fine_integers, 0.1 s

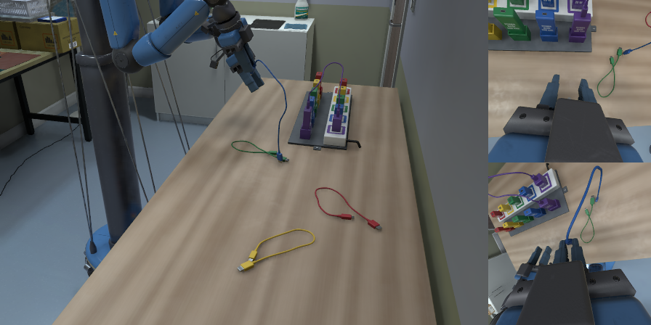R 444 -167 1118, 35 27 -90, -14 -93 -33, 12. L 427 11 1001, 58 -10 -81, -18 -98 0, 40. Base. Camera 725 -1372 1478, -21 85 -48, 97 24 0
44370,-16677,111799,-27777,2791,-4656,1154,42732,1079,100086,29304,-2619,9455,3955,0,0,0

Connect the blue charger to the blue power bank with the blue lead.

44521,-13727,113848,-28054,848,-5887,41,42729,1078,100085,29301,-2621,9455,3955,11,5,3
